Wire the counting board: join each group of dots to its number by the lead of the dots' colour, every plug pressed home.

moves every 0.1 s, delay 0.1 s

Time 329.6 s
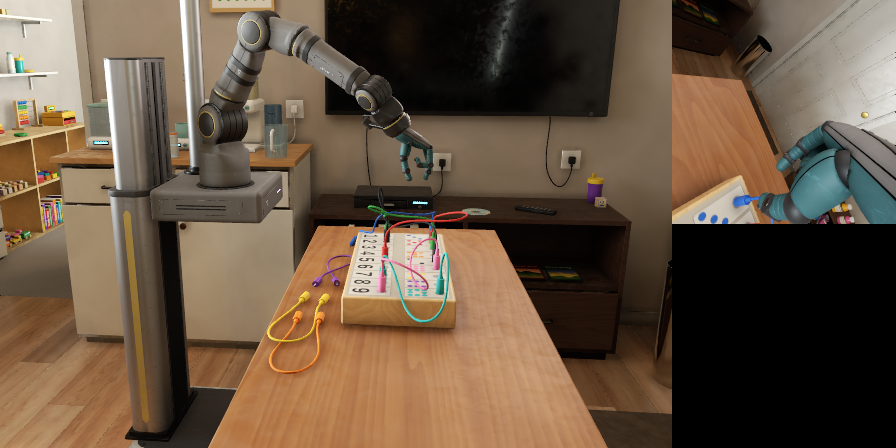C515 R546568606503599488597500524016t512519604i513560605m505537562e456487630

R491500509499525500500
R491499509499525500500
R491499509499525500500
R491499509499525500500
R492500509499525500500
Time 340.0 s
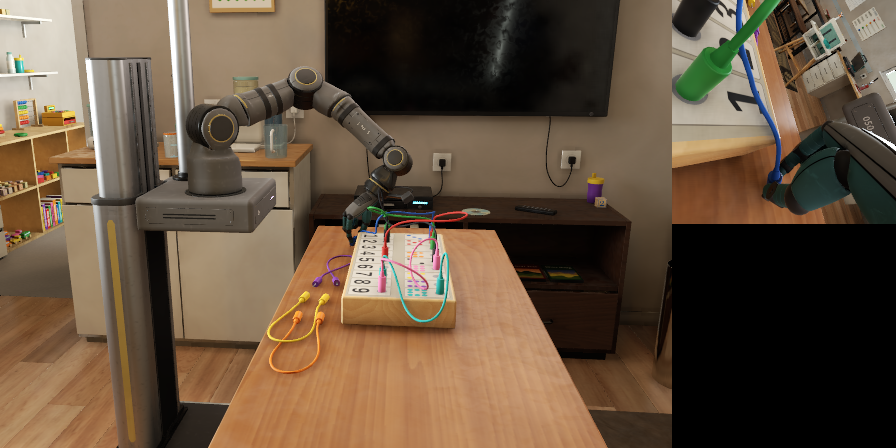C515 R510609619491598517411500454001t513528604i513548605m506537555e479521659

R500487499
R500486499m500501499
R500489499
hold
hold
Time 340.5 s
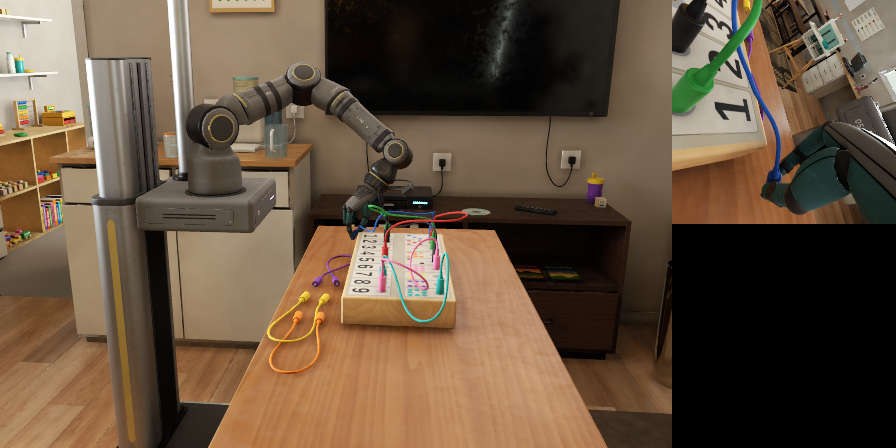C515 R510605619491598517411500454002t514528604i513548605m506538553e478519659

hold
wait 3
R500485501t501517493i503483492
R500471501500499500500
R500462497497494498500
R500464491494489496500t504516494
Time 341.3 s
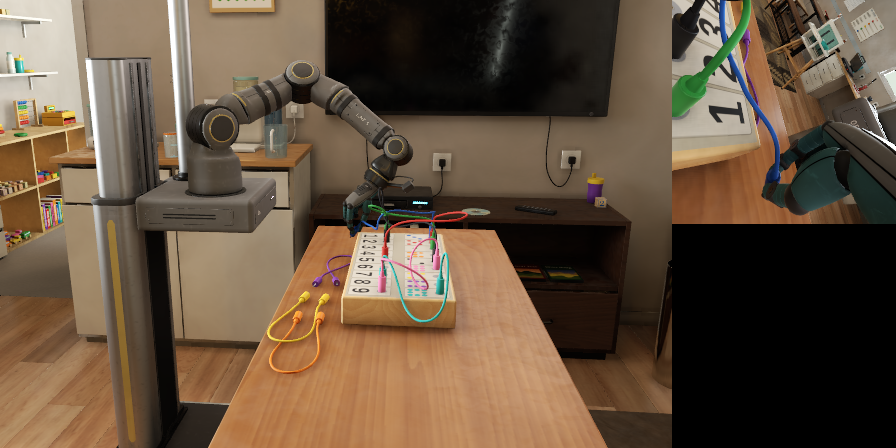C515 R510602619491598517411500454001t512529604i520547605m506538553e477517659

R501474486491484495500t507514495
R502483483490481493500t509514495i495484492
R503490481489479493500
R502493481490479492500t510514495
R502494481490479491500i499484493
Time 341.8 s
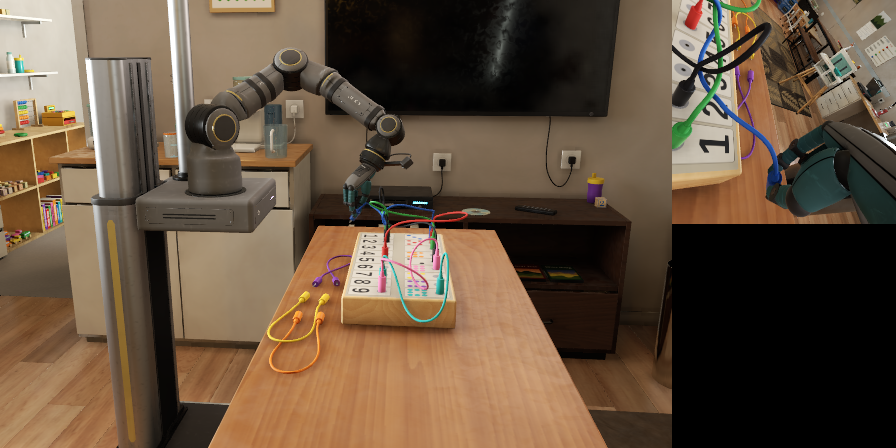C515 R511592614497600505422501437001t510529604i517547605m506538553e470509663

R502493480491479490500
R501494480491479489500i500485494
R501494480492479489500
R501494479492479489500t500516494i502486494
R501494479493479488500
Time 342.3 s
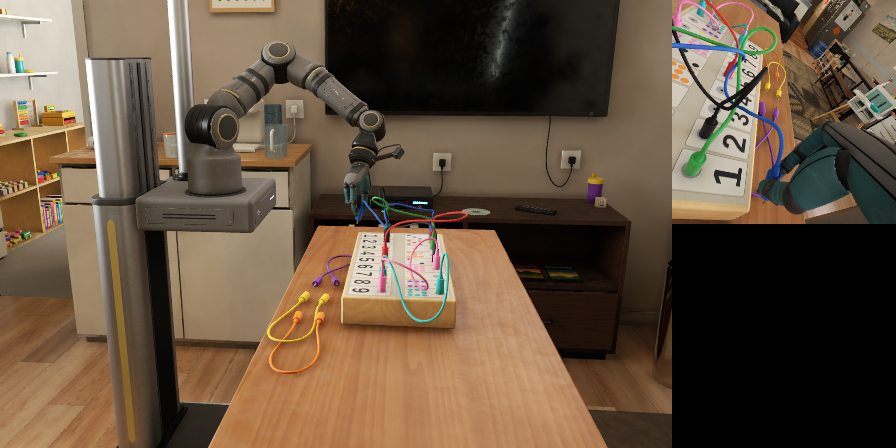C515 R512589606510599494443501418002t519528604i513548605m506538553e462505668

R501495478493479488500t498515495i503485494
R501495478494480487500
R501495478495480487500
R502495477496480487500t497515495
R502497473497479487500
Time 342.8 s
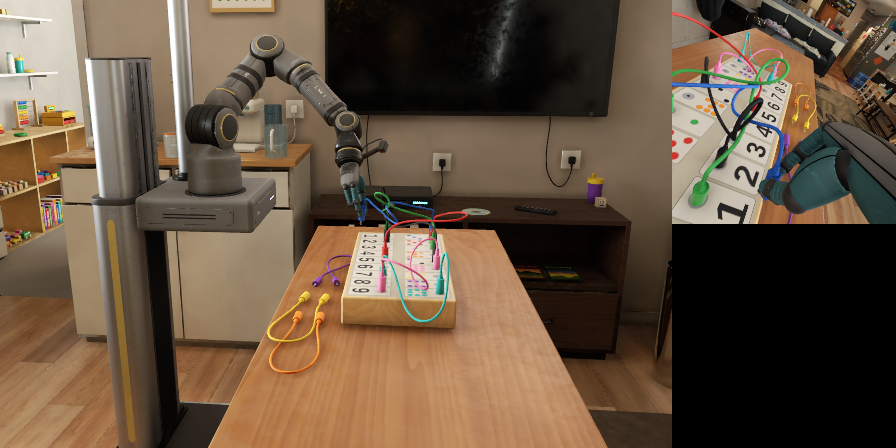C515 R513587597529595491469500405002t518528604i514548605m506538553e455500670

R503500469498479487500
R503503464498479486500
R504505460499479486500
R504506459500480486500
R505506460501480487500
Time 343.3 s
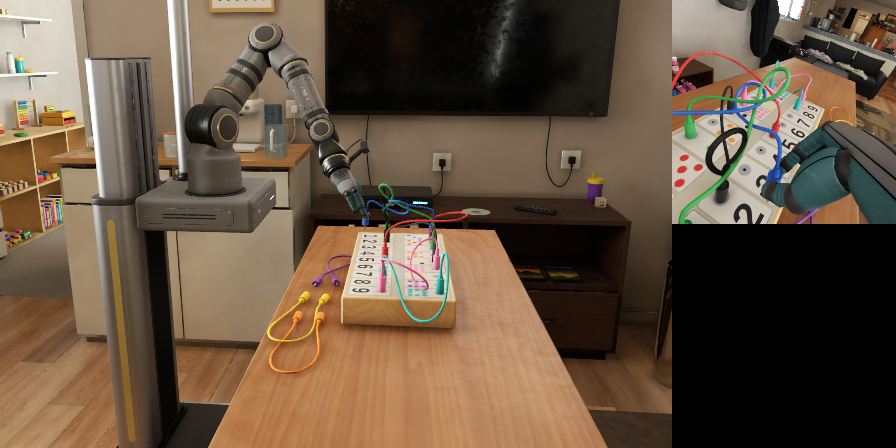C515 R515587586547588499498500400002t515528604i514548605m506538553e458494659

R508505467501482488500
R512505475502484489500
R518506491502488492500i502483493
R521507504
R521506513
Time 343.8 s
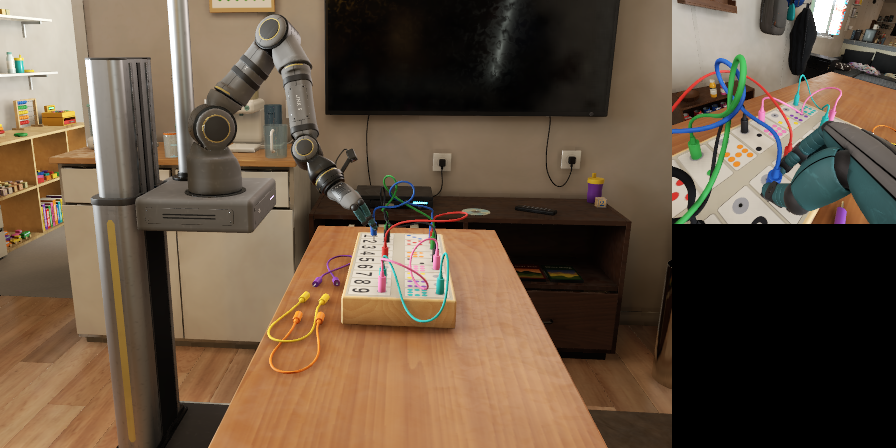C515 R519589574559580513522500402002t514528604i514548605m506538553e465491637

R518505514500499499500
R512503510
hold
hold
hold
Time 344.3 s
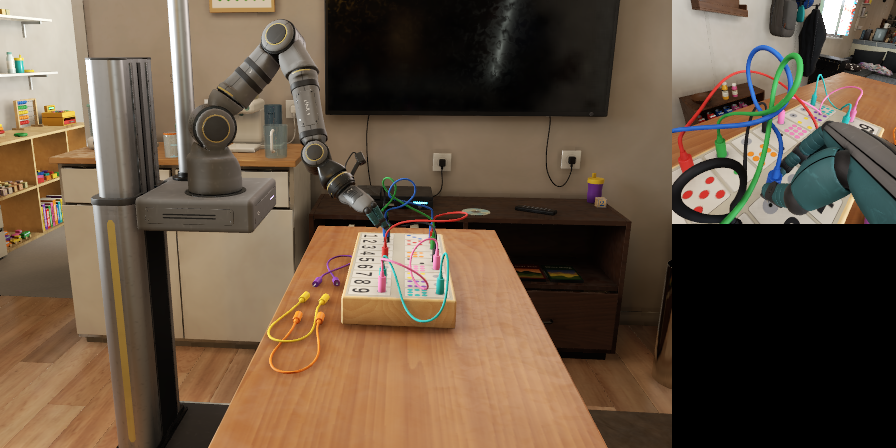C515 R525591578560579515524500403002t514528604i513548605m506538553e468494639

hold
R501502497498500505500
R502504496497501509500
R503505496497501509500
R502504498
R501505499
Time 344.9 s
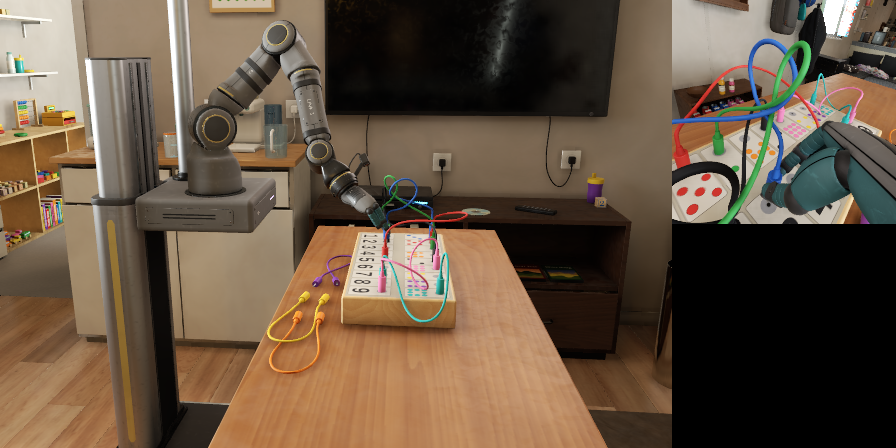C515 R526592578555583513524499403002t514528604i513548605m506538553e468494640

R500506499
R500507499t500515495
R500507499
hold
hold
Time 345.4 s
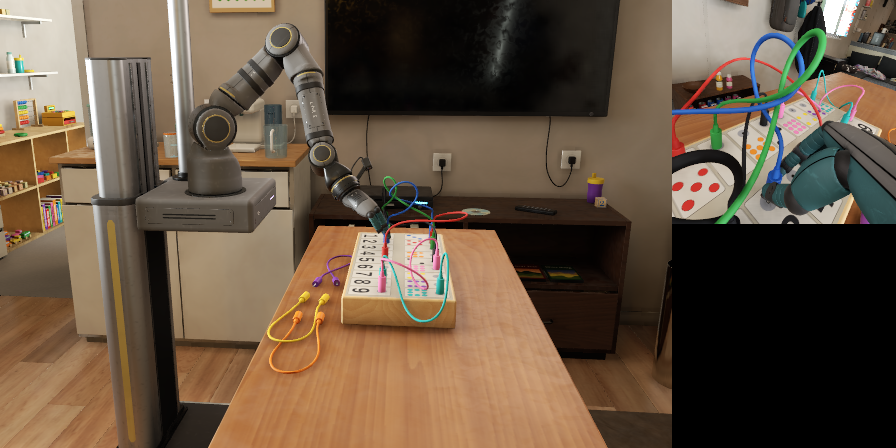C515 R526595577553584512524499403002t514528604i513548605m506538553e470496640

R500502500
hold
hold
R500503501t501523490i505477488
R500504503t501526488i505474485
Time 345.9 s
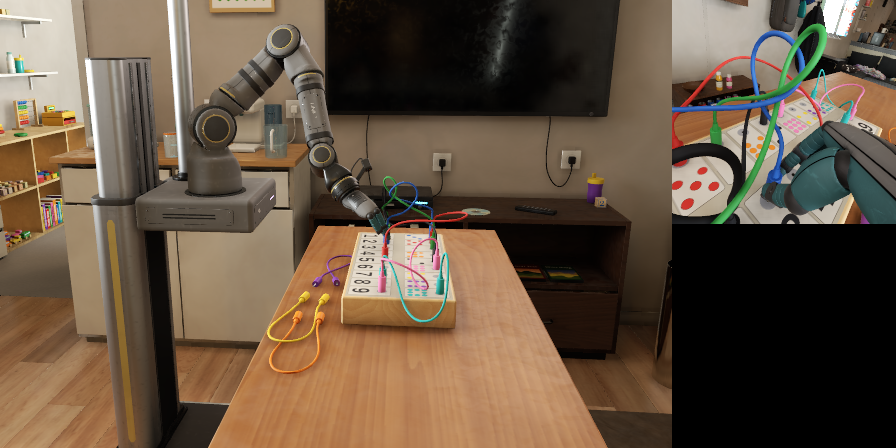C515 R526595577553584512523499403002t514528604i513548605m506538553e470497640

R500505503t501527488i506473485
R500506503
R500508502
R499508501
R499510501
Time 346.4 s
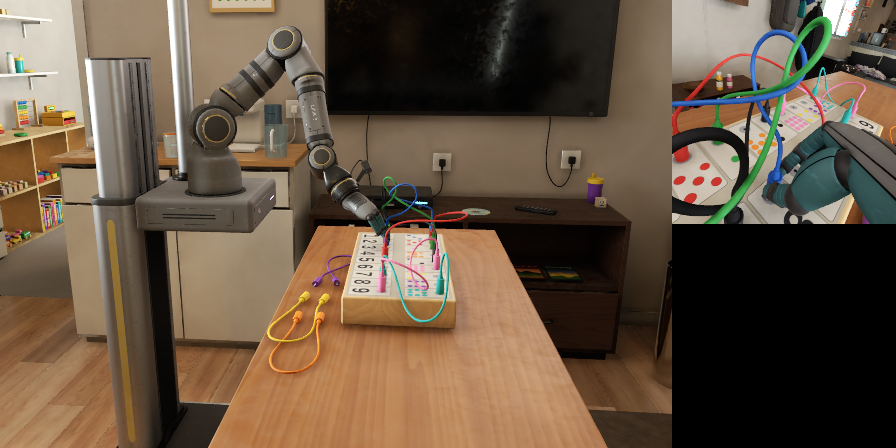C515 R526596578554583512523499403002t513528604i514547605m506538553e471498641

R500511501
R501512501
R501511501
hold
Rt503527487
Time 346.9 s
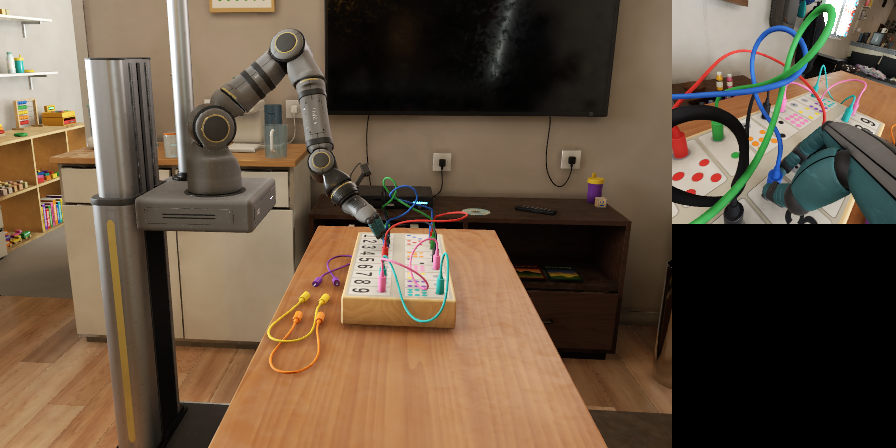C515 R526598578554583512523499403001t513528604i514547605m506538553e473499641

hold
R501508501
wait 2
R501505501t501514495i503486494
R501502501t499500500i500499500e500502504
R501500501t499499500i499501500
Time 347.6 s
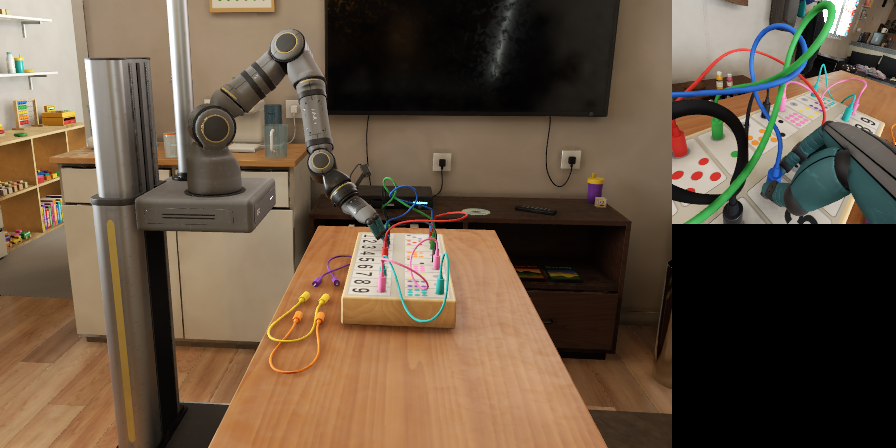C515 R525598578554583512523499403002t515528604i515548605m506538553e473499641

R501498501t499498500i499501500
R501496500t500498500i499501499
R499494500t501497500i500501499
R495487499t500493500i500508499m500499503
R490479498500500501500t499494500i500510500
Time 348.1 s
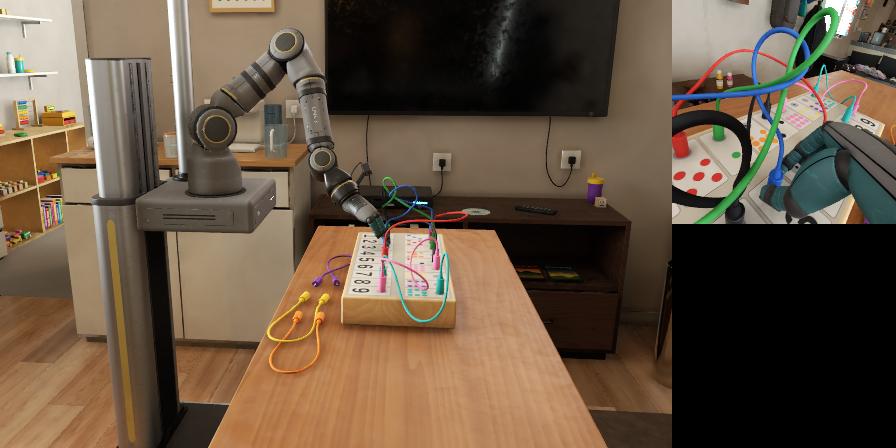C515 R525597579553584512524499403009t515524604i513553605m506538554e471498642

R487468497499500504500i499507500m500499506
R488462498498500508500t499498500m500499506
R498463502497500514500i500499500m500500505
R508469506496499519500
R517474509495499521500m500500502
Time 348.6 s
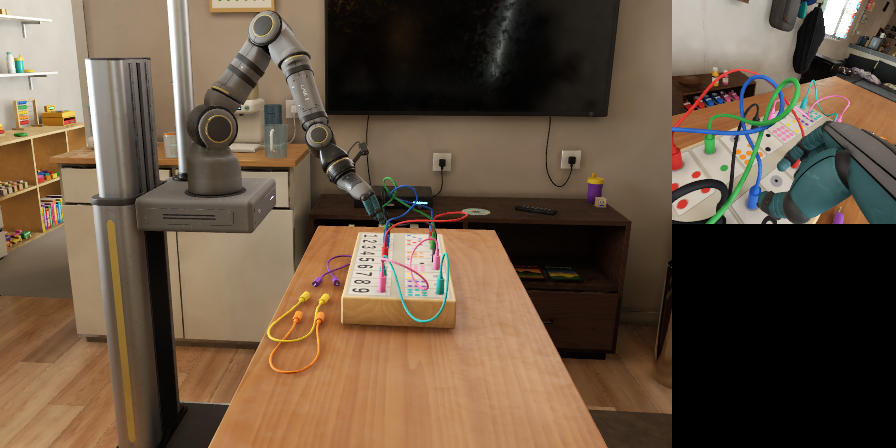C515 R522585578545589510524499403015t513520604i513560605m506536561e461489641

R521475510495500522500
R521473510495500521500
R521470510496500519500
R519468509497500517500
R516468507497500514500
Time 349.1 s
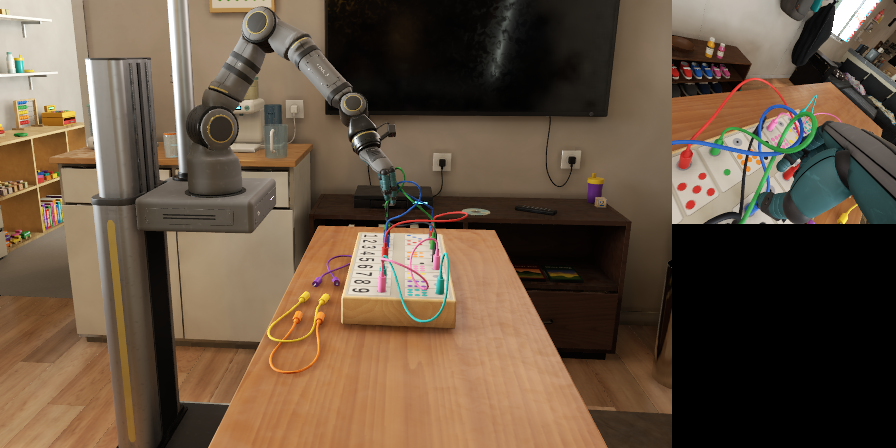C515 R529575582518598504524500403015t513519604i513559605m506536562e456486641

R510476505
hold
hold
hold
R501500499
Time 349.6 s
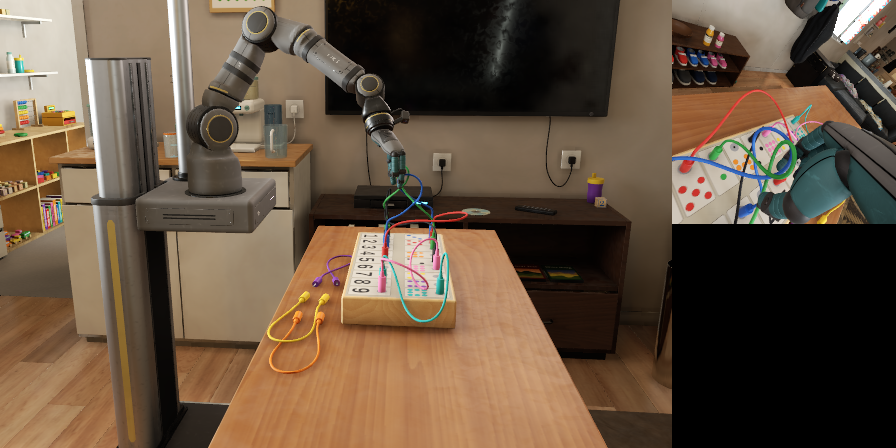C515 R532567584509600502525500403015t513519604i513559605m506536562e456486641

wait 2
R497499509499496504500t500501500i500499500
R494497519498492507500t500505499i500496499m500501499
R490495532497488511500t500501500i500499500m500501500
R487494539496485514500t500502500i500498500
R486493544494483515500t500509498i501491498m500500499
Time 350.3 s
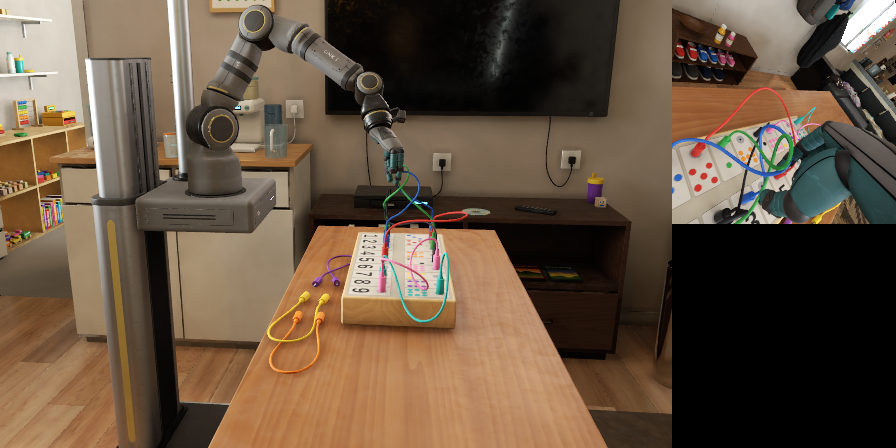C515 R530566590501600500533500405012t513522604i513557605m506537562e454485642

R485493546493482516500t499500500i500501500m499500500
R485493547492482516500t500507499i501494499m500500499
R485494547492482516500t499496501i499504501m500500501
R484494547491482515500t500503500i500497500m500499500
R484494548490482514500t500496501i499504501m500500501
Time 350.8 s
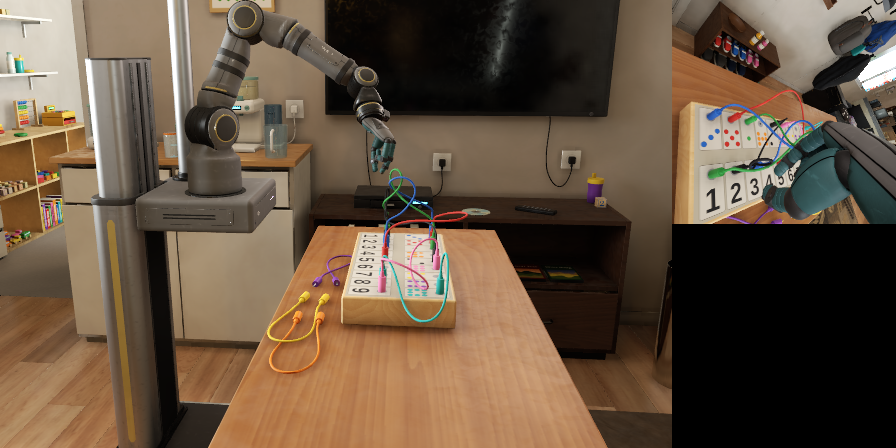C515 R523564608481597488555500416007t513526604i513554604m506537562e446482644

R484494548489482514500
R484494547489483513500
R485495545489484512500
R486495541489485511500
R487496537490486509500
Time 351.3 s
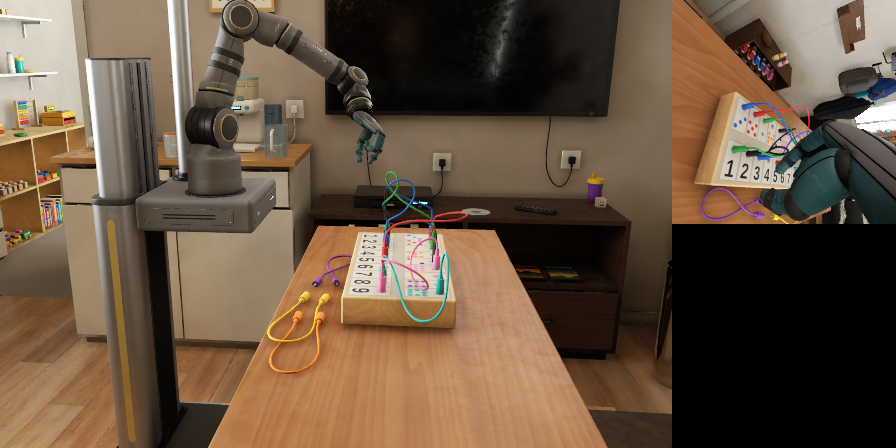C515 R516561626470590467573500432011t513523604i513556605m506537562e441481646

R489496532491488508500
R491497526493490506500
R493497520494492505500
R495498512
R498499506
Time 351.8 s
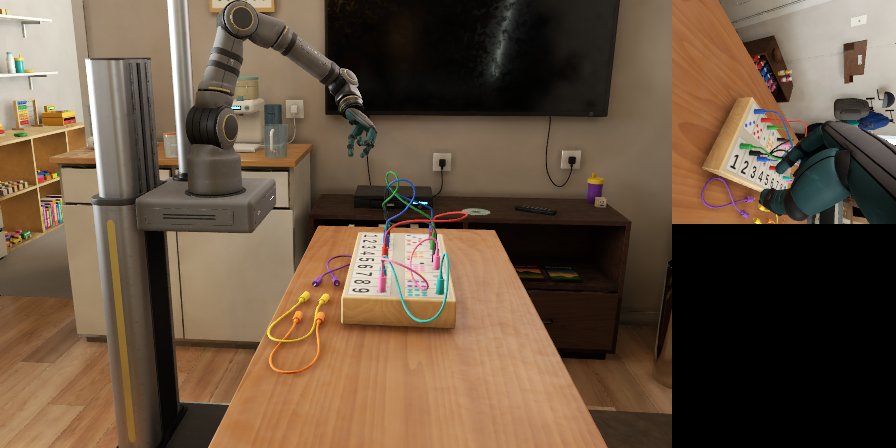C515 R512559638468582452583500445011t513523604i513556605m506537562e439482649

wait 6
R501500498
hold
hold
hold
hold
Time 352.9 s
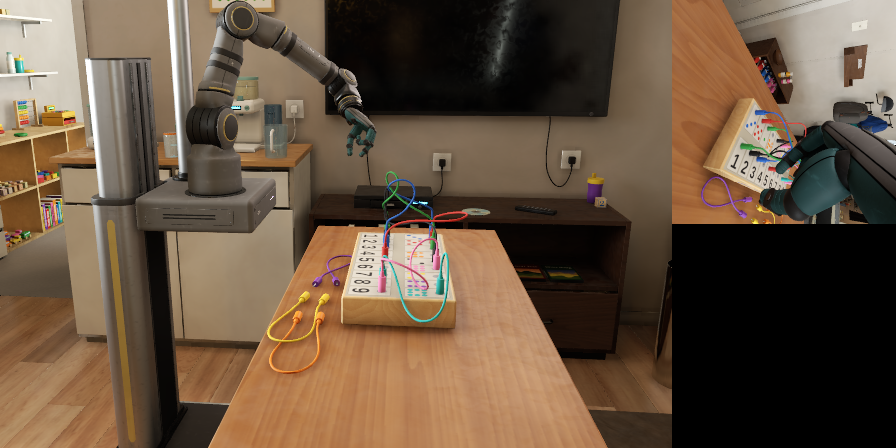C515 R512559638468581451584500445011t513523604i513556605m506537562e439482649

B500494500
B500485500
B500473500
B500462500
B500452499
B500443499
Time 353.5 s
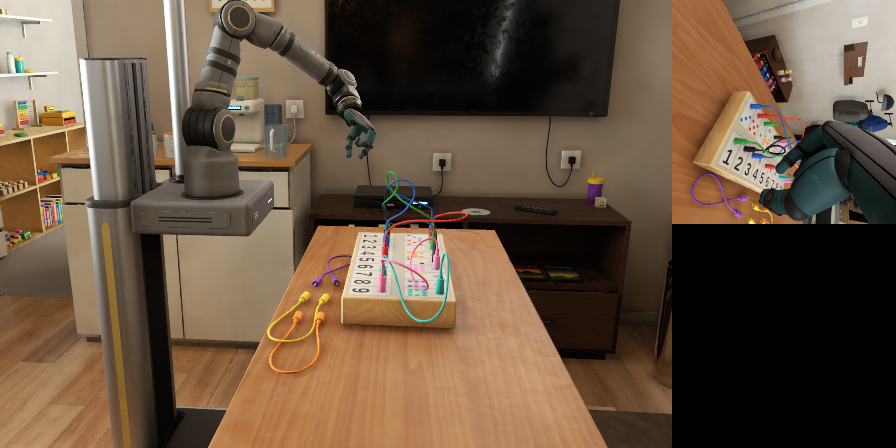C515 R511560629468581451584500445011t513523604i513556605m506537562e438482640

B500436499
B500431500
B499428499
B499427499
B500428499
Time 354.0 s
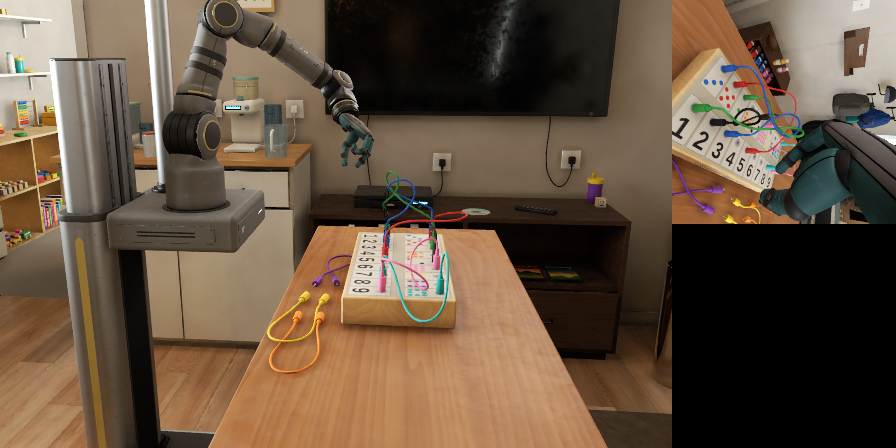C515 R507560597468581451583500445011t513523604i513556605m506537562e435482608

B500430500
B500435500
B500441500
B500450499
B500459499
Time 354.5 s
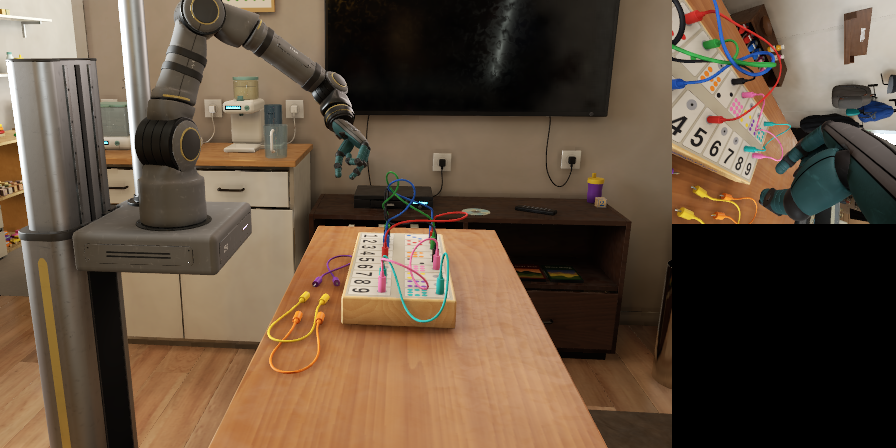C515 R504559563468581452583500445011t513523604i513556605m506537562e431482575

B500470500
B500482500
hold
hold
hold
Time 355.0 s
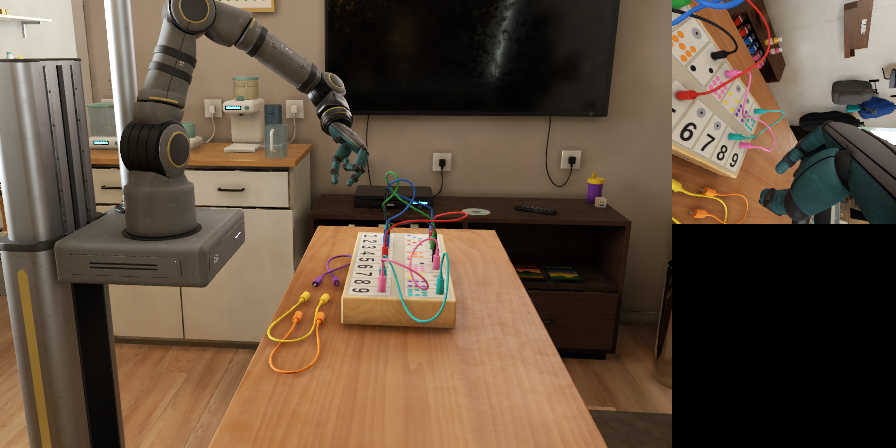C515 R502559550468581452583500445011t513523604i513556605m506537562e430482561

hold
hold
R497508508497496502500
R493518519494493504500
R489529531491488506500
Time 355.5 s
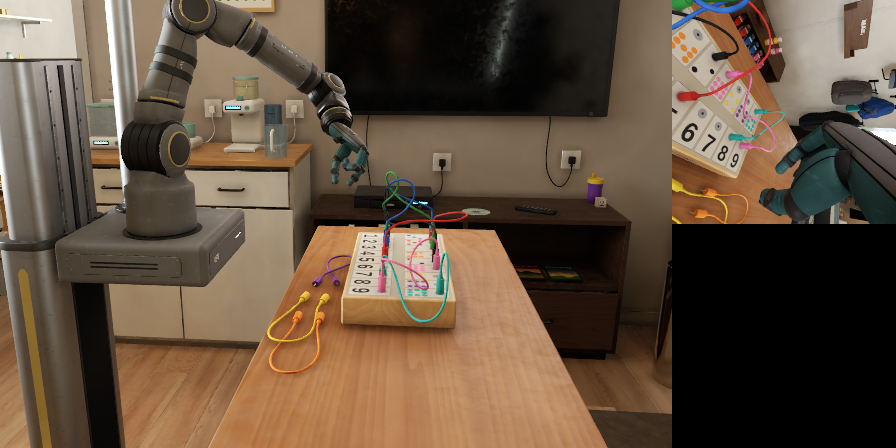C515 R502560551468581451584500445011t513523604i513556605m506537562e430482562

R486536538488486506500
R483543539487484507500
R482549537487484506500
R482556525488486505500
R483560511491489504500
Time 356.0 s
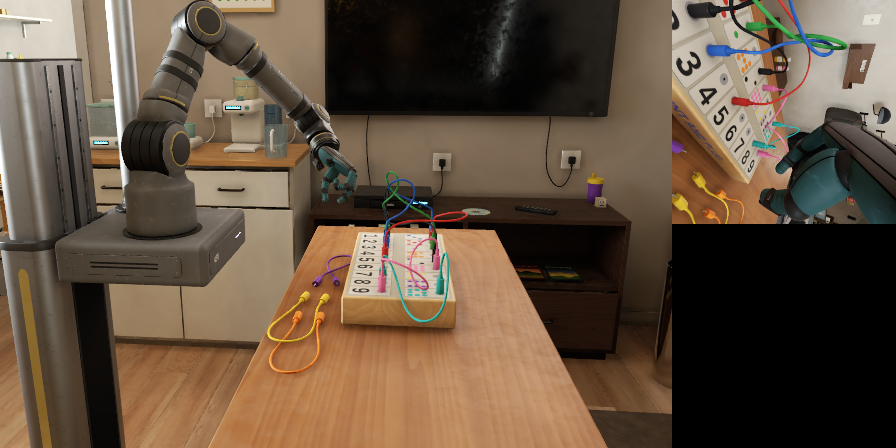C515 R497574564472569433592500461011t513523604i513556605m506537562e431489576

R485559498493492503500
R488556491496494502500
R491549489497496501500
R493542489
R495534489
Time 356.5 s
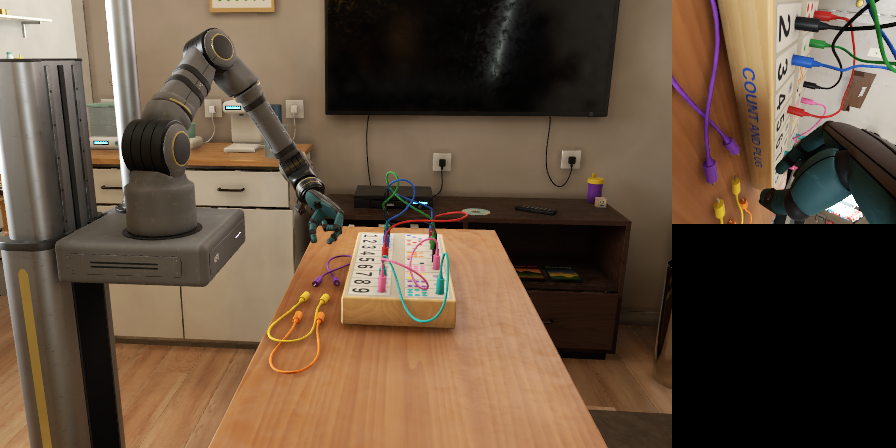C515 R491596565478561423596500473011t513523604i513556605m506537562e434501589

R497527491
R499518494501499500500
hold
R500503498
hold
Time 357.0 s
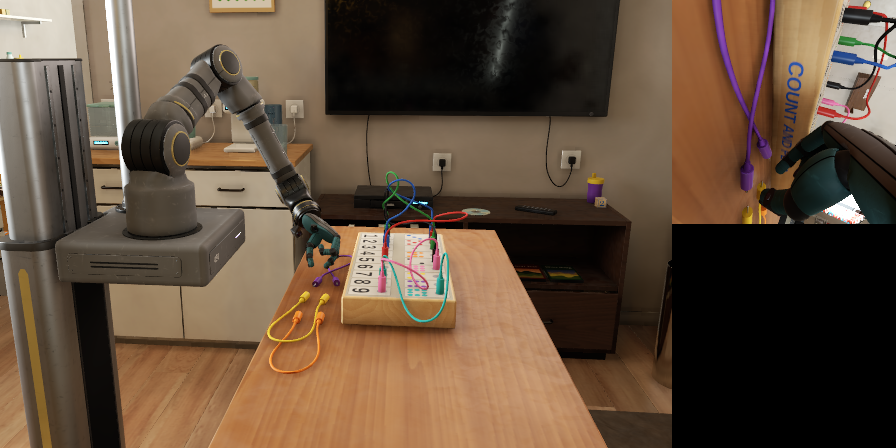C515 R490607562479560423597500474011t513523604i513556605m506537562e435508594

hold
hold
R500506497
R500512496
R500517494
R500518494
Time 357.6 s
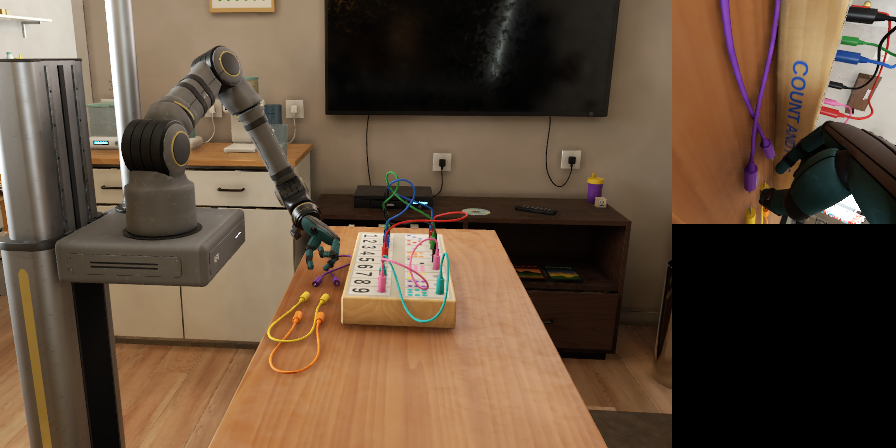C515 R490608562479560423597500474011t513523604i513556605m506537562e436509594

R500515494
R500512495
R500507497
hold
hold
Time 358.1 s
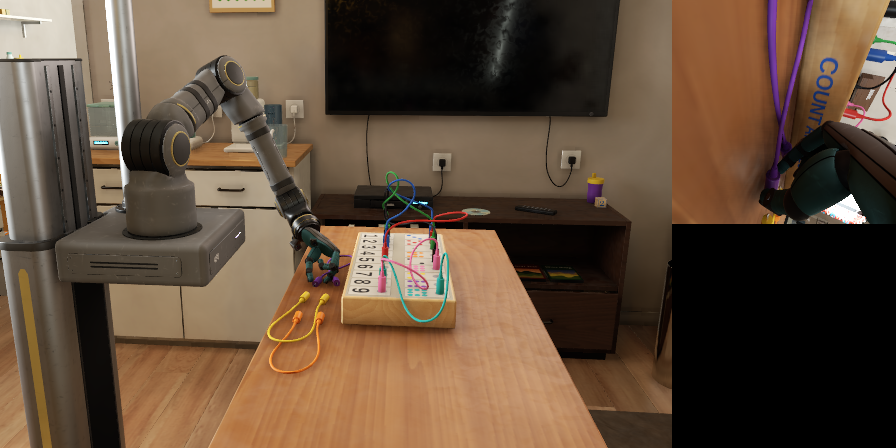C515 R490614560479560423597500474011t513523604i513556605m506537562e437514596

hold
R500500499
Rt500501500
Rt500505500i500496500
hold
Rt500504500i500496500
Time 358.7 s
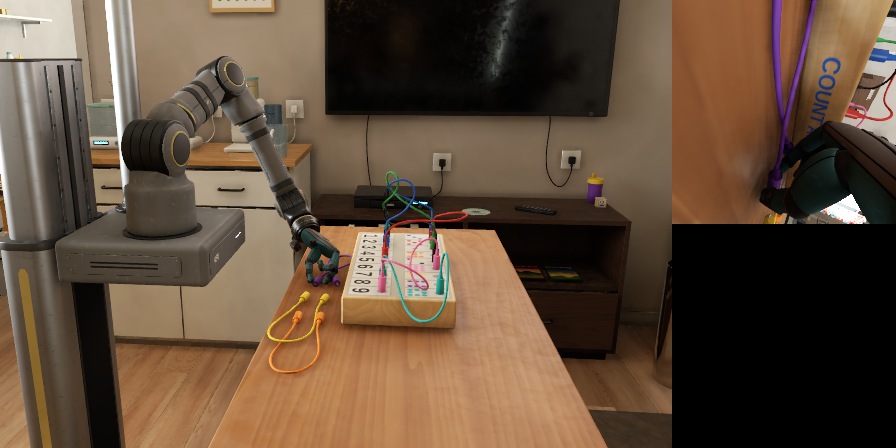C515 R490614560479560423597500474006t513526604i513554605m506537562e437514597

Rt500504500i501495500
Rt500504500
Rt500501500i500498500
Rt501507498i501493498m500500499
Rt501512495i502488495m500500497
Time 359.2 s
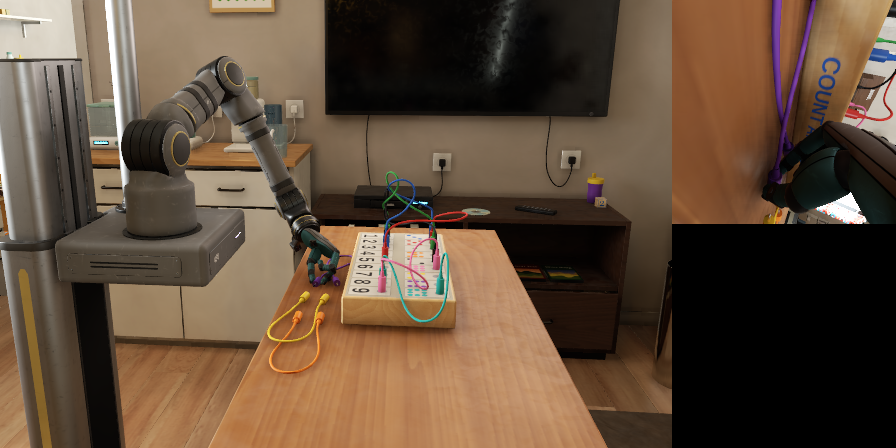C515 R490614560479560423597500474003t513528605i513551606m506537562e437514597

Rt501513495i502487495
Rt501514495i502486495m500500497
Rm500500497
Rt502515495
R500498499i503486495m500500497
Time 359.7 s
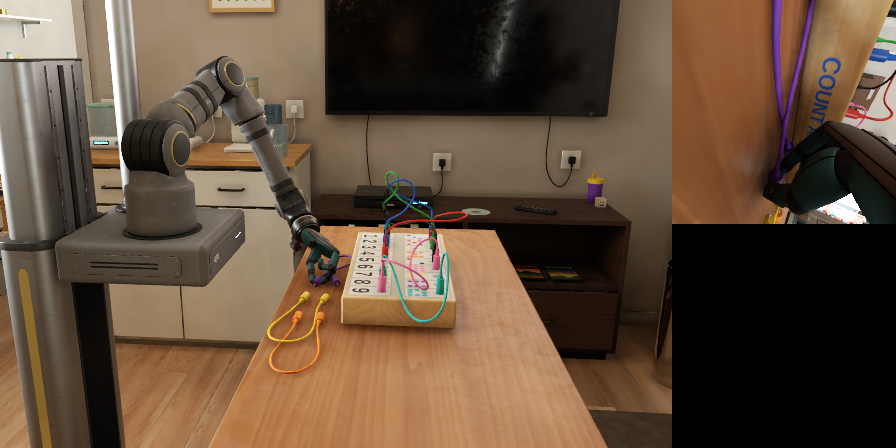C515 R490614560479560423597500474001t513529604i513550605m506537558e437514597

R500495499i503485494
R500491499m500500498
R501486499t502515494i502484493m500500498
R501487499t502516494m500500498
R501490499i501484493m500500498
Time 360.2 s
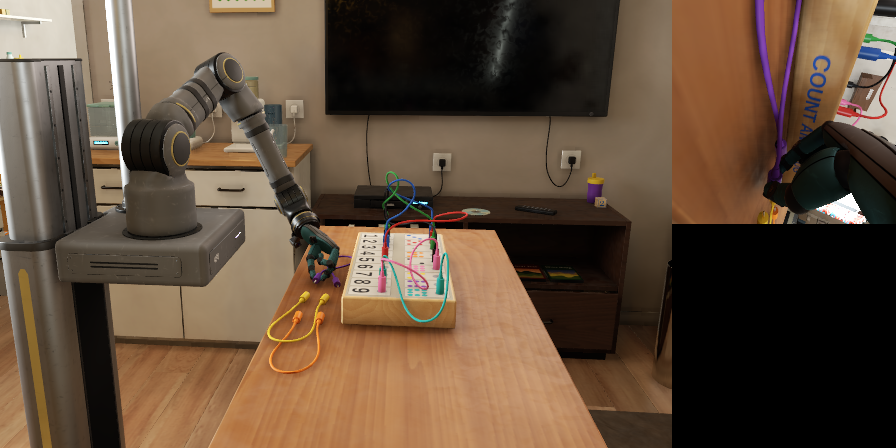C515 R489612560479560423597500474001t513530604i515550605m506537555e436512596

Rt502517494m500501498
Ri501483493
Rt503518493
hold
R500500499i503482493
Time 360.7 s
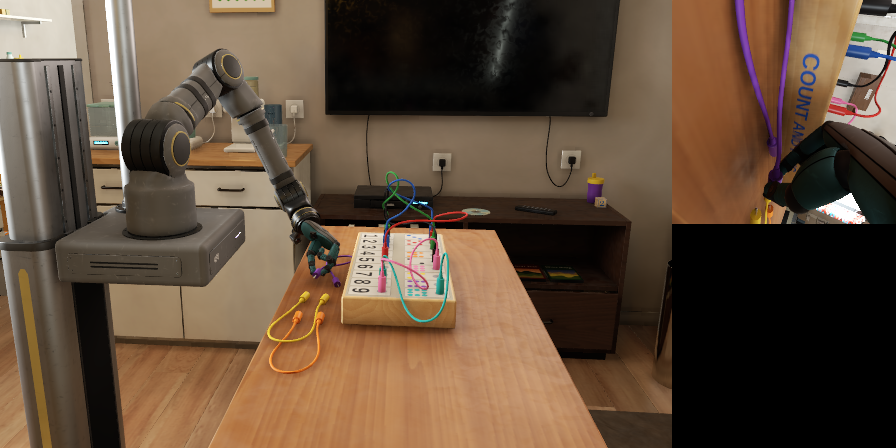C515 R490610560479560423597500474001t513530604i513550605m506538552e436510595

R500496499i503483493
R500482499501501500500
R501465498502502499500t502517494
R501447496506504498500
R500436493510506497500t503516494i503484494
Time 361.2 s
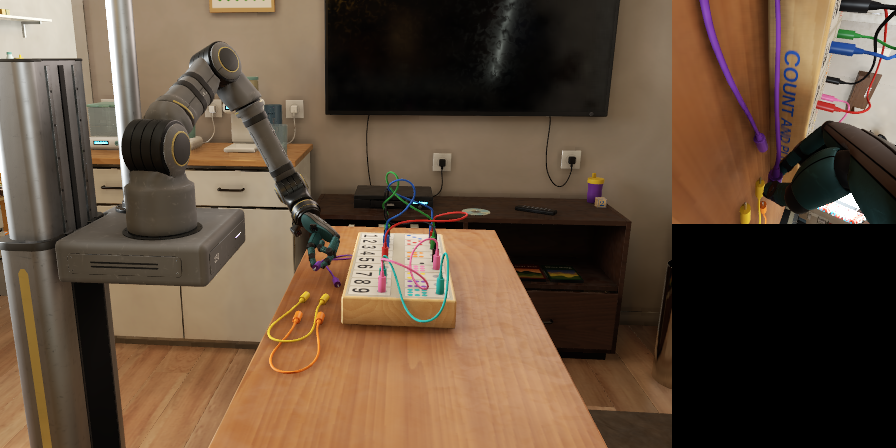C515 R490601560479562425596500473001t513530604i513550605m506538552e434503591

R500429490515508496500
R500426488517510494500
R500426487518511493500
R500426486518512492500
R500426486518512492500
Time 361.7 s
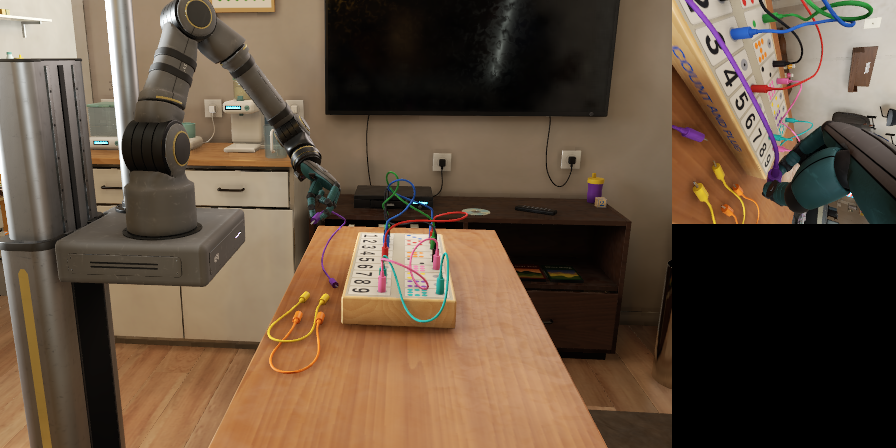C515 R490576557477578441593500462001t514530604i514550605m506538552e427484569

R499426485518512492500
R499426485518511491500
R499426485518511490500e482503421
R499426486517512489500e483509433
R499426486517512489500e485512446
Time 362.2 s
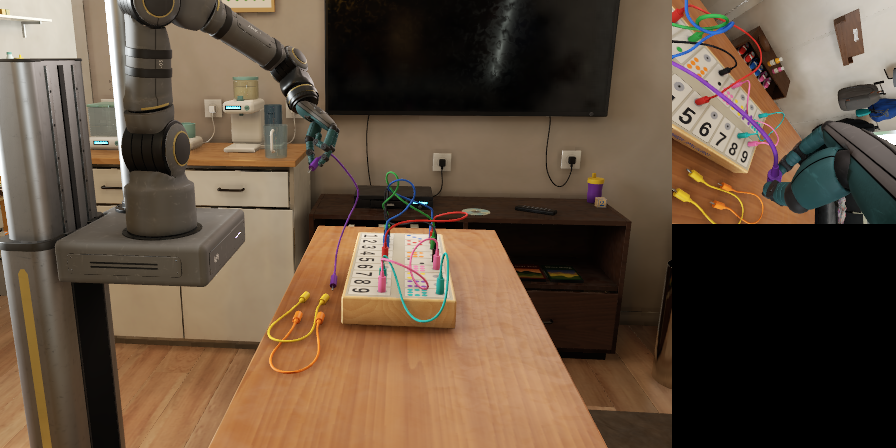C515 R489547553480592467586500449001t514530604i514550605m506538552e419477534

R499427487516512489500e485512458
R499428486515511489500e486511468
R498433484514511489500e488509477
R497440481512512490500e489508482
R497448478510512490500
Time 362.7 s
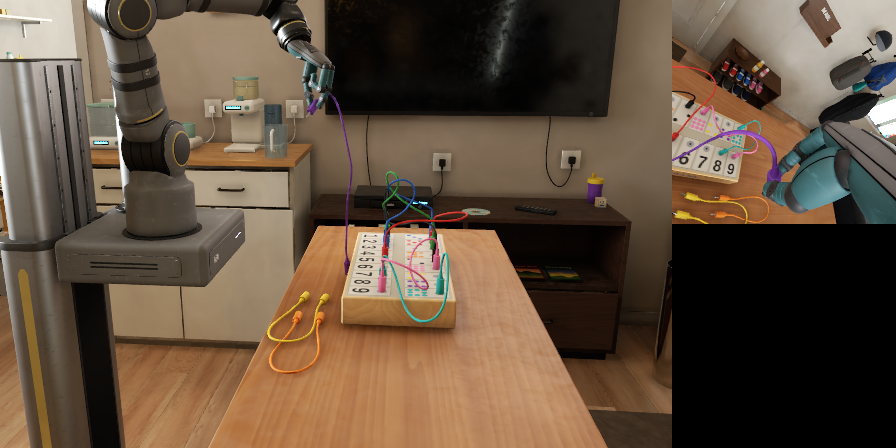C515 R489517547493599492576500435001t514530604i514550605m506538552e412482515

R497458475508512492500
R497473472505511495500
R496486469503510497500
R496495465501510499500e490507490
R495499461500510500500e490507489
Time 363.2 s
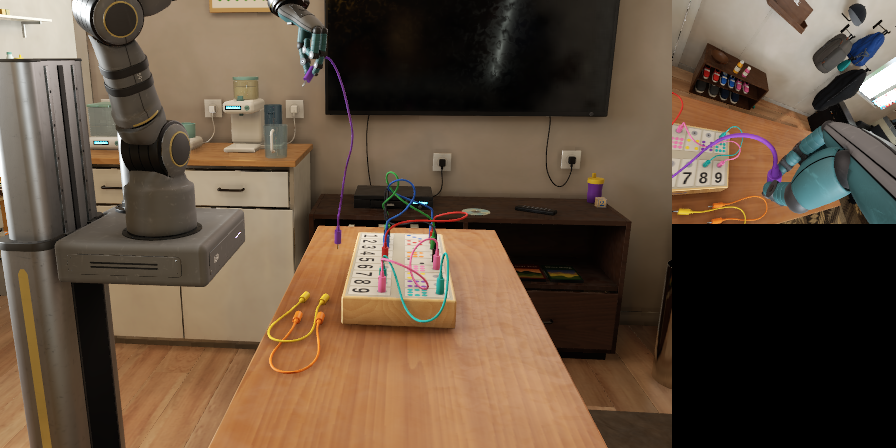C515 R488507538500600501566500425001t514530604i514550605m506538552e409484511

R495500456499511500500e489508489
R494500451499513500500e487508490
R493500445499514500500e486508491
R492500441500516500500e482504499
R492500438500516501500e481502504
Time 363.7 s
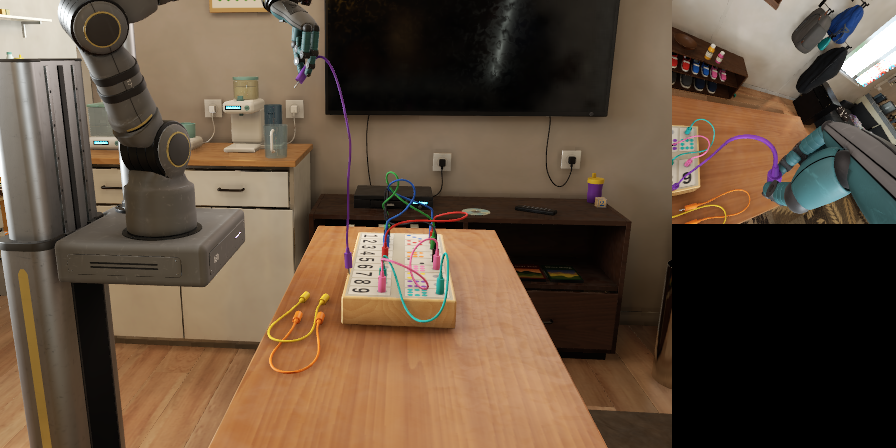C515 R485507520500600500553500415001t514530604i514550605m506538552e404487507

R492500439500516500500e484501506
R492500441499515500500e489501503
R493500446499514500500e494501501
R494500451499513500500e497500501
R495500456500512500500e499500501
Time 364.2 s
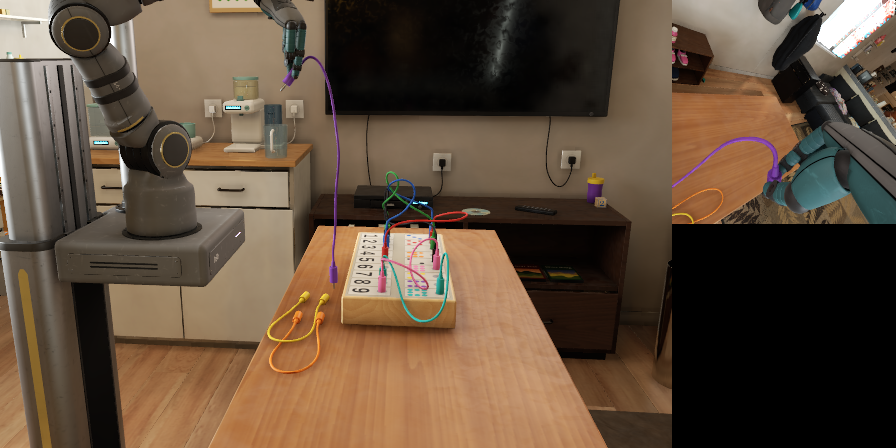C515 R482507496500600500534500406001t514530604i514550605m506538552e399488508

R495500461500511500500e501500501
R496500466500509500500e501499500
R497500471499508500500e502499500
R498500476499506500500
R498500482499505500500
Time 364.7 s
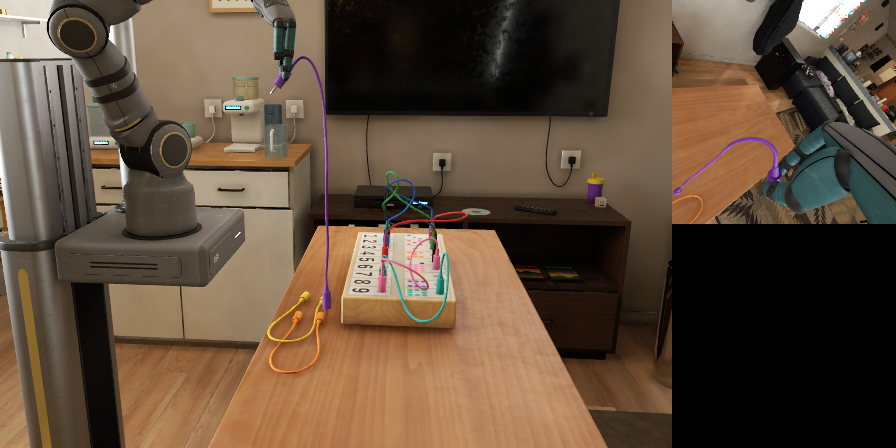C515 R480507482500600501521501402001t514530604i514550605m506538552e399488508

R499500487
R499499493500502500500
hold
R501500499
hold
